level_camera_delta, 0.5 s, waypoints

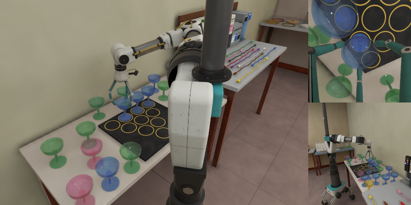R -170 649 997, 0 100 0, -21 0 -98, 84, tips 0 -48 199, 43 24 200, -42 24 200. Base. Camera 771, 0 55 84, 100 0 0

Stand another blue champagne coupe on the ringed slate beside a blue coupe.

R500499500500500500506t500497500i503502500m497502500 B500500500
